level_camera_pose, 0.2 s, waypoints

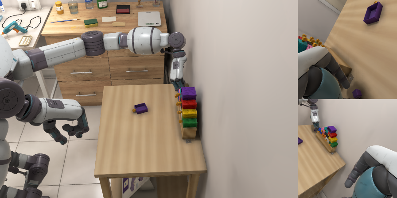R -223 625 507, 0 100 0, 89 0 46, 11, tips 22 36 153, 23 80 155, 8 54 93. L 168 991 1114, 36 93 -10, 27 0 96, 12, tips 21 -36 153, 23 -81 155, 9 -54 93. Base. Camera 1834, 0 69 72, 100 1 0
R444656377500600500589500546011t500500500i500500500m500500500 L542748528536593490527500596012t500500500i500500500m500500500 B500500500

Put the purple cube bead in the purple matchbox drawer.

Rt500499500 L542751528536593490528500596006t500495500i500505500m499500499
